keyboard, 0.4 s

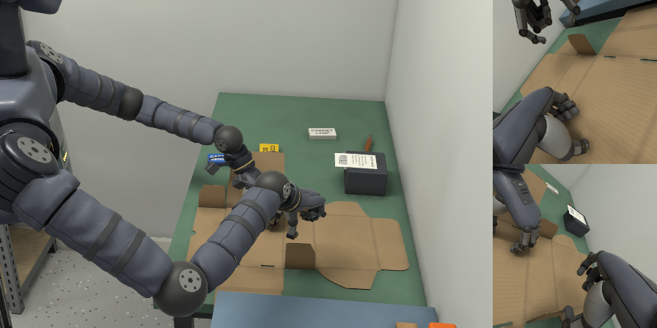R 146 882 1226, 19 98 9, 55 -18 82, 36, tips 15 11 112, 15 82 113, 7 43 75, -10 40 66, -22 39 60. L 50 967 1371, 0 100 1, -85 0 53, 43, tips 15 -18 125, 21 -77 125, 4 -75 125, -12 -76 122, -28 -77 110. Base. Camera 1785, 1 50 86, 100 -2 0

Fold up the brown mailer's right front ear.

R> a76 f11 s40 q1 L> x17 thumb 1 -1 -1 index 1 1 1
